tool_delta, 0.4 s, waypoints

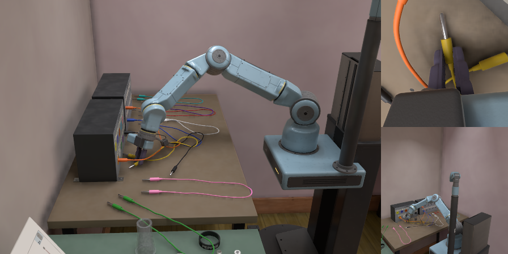R -181 733 1247, -26 91 -31, -77 0 64, 11. Base. Camera 748, 1 43 90, 100 -1 0

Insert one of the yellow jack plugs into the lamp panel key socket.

R513494345497500507489
